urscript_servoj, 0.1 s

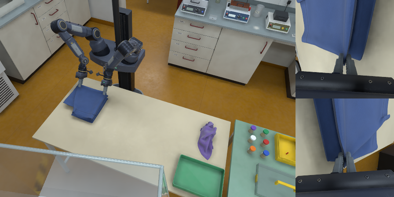R joints 5 50 9 131 -146 44 49, 443 -151 76, 57 0 -82, 82 1 57, 7. L joints -3 57 17 127 -133 51 46, 441 83 76, 57 0 -82, -82 0 -57, 7. Torso joints 592. Base. Camera 1401 760 1410, -61 -19 -77, -35 94 5
servoj([0.0796, 0.8789, 0.1636, 2.2839, -2.5493, 0.7640, 0.8466]) # right
rq_move(240) # right
servoj([-0.0519, 0.9930, 0.2880, 2.2194, -2.3204, 0.8947, 0.8007]) # left
rq_move(239) # left
set_torso([0.592])
set_base([0.000, 0.000, 0.0000])

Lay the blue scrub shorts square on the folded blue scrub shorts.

servoj([0.1147, 0.9452, 0.1764, 2.3182, -2.6537, 0.8973, 0.9149]) # right
rq_move(245) # right
servoj([-0.0463, 1.0569, 0.2830, 2.2510, -2.4236, 1.0073, 0.8924]) # left
rq_move(244) # left
set_base([0.000, 0.000, -0.0004])
